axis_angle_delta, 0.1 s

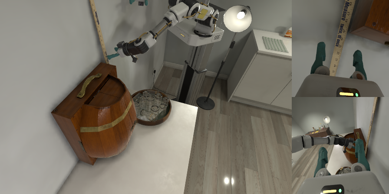R 494 64 756, 58 81 -11, 81 -58 0, 72. L 701 174 541, 62 -65 -44, 71 70 -5, 72. Camera 908 997 1035, -33 -62 -71, -90 43 3

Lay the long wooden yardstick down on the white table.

right position: 0.0 0.0 0.0; rotation: 0.61 -0.73 0.31 0.1
left position: 1.4 -1.7 -1.1; rotation: 0.44 0.90 0.00 0.5
